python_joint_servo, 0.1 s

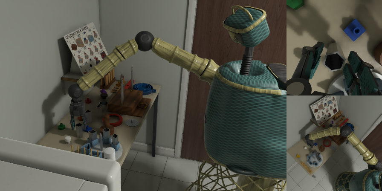R joints 115 10 31 71 -40 -55 -68, 915 -101 81, 0 0 -100, -99 -15 0, 55. Torso joints 581. Camera 426 1236 1005, 7 -89 -46, -100 -9 2
arm.servo_j([2.013, 0.172, 0.536, 1.248, -0.690, -0.965, -1.182])
arm.gripper.move(0.055)
torso.move(0.581)

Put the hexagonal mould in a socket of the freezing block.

arm.servo_j([2.006, 0.171, 0.533, 1.247, -0.691, -0.956, -1.180])
